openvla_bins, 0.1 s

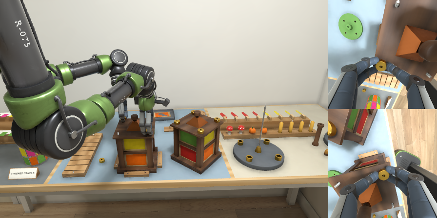R -58 77 871, 3 93 37, -17 37 -91, 15, tips 0 -16 144, 12 16 146, -12 17 146. L -173 35 973, 3 88 47, 14 46 -88, 15, tips 0 16 144, 12 -16 146, -12 -16 146. Base. Camera 624, -4 -91 -42

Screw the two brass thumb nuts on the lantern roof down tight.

128 127 128 128 120 124 2 128 122 130 128 133 130 128 134 130 128 128 128 125 120 124 2 128 134 131 128 122 130 128 123 130 128 128 128
